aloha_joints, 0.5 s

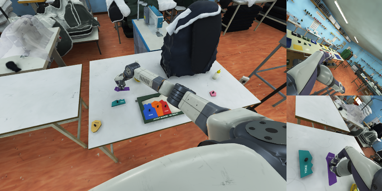R joints 51 16 -48 52 56 -51 -20, 704 -112 76, 0 0 -100, 78 63 0, 0, tips 15 37 124, 23 50 125, 6 55 125, -11 43 55, -22 42 51. L joints 47 30 36 133 -63 -88 70, 211 648 635, 31 94 -15, 94 -33 -12, 96, tips 15 12 123, 21 -106 124, 4 -106 125, -13 -107 122, -28 -104 102. Torso joints 683. Head -24 52. Camera 119 -30 711, 56 -25 -79, -40 -92 0
[0.812, 0.524, 0.635, 2.325, -1.095, -1.529, 1.217, 1.00, 0.015, 0.012, 0.123, 0.021, -0.106, 0.124, 0.004, -0.106, 0.125, -0.013, -0.107, 0.122, -0.028, -0.104, 0.102, 0.886, 0.274, -0.842, 0.905, 0.974, -0.884, -0.351, 0.00, 0.015, 0.037, 0.124, 0.023, 0.050, 0.125, 0.006, 0.055, 0.125, -0.011, 0.043, 0.055, -0.022, 0.042, 0.051, 0.683, -0.410, 0.908]

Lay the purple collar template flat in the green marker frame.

[0.816, 0.527, 0.633, 2.323, -1.095, -1.530, 1.214, 1.00, 0.015, 0.012, 0.123, 0.021, -0.106, 0.124, 0.004, -0.106, 0.125, -0.013, -0.107, 0.122, -0.028, -0.104, 0.102, 0.710, 0.532, -0.825, 1.368, 0.717, -0.964, 0.195, 0.00, 0.015, 0.044, 0.123, 0.024, 0.051, 0.125, 0.006, 0.052, 0.124, -0.010, 0.042, 0.058, -0.021, 0.041, 0.053, 0.681, -0.409, 0.908]
